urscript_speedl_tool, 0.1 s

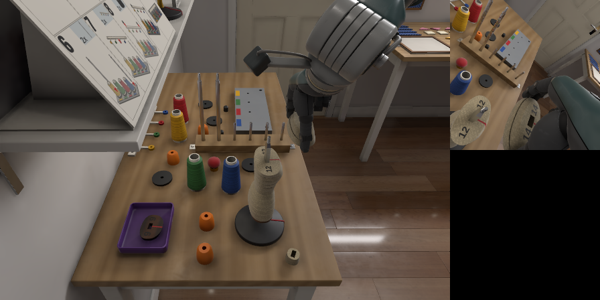R 135 302 433, 6 100 2, 0 -2 100, 86, tips 16 -3 125, 24 96 126, 6 99 126, -10 42 57, -22 41 52. Base. Camera 591, 0 63 77, 100 1 0

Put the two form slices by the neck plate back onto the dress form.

speedl(in_tool([0.013, 0.001, -0.006, 0.00, 0.00, 0.00]), a=5)
rq_move(66)
set_thumb([0.000, 0.000, 0.000])
set_index([0.000, 0.000, 0.000])
set_middle([0.000, 0.000, 0.000])
set_ring([0.000, 0.000, 0.000])
set_little([0.000, 0.000, 0.000])
set_base([0.000, 0.000, 0.00])
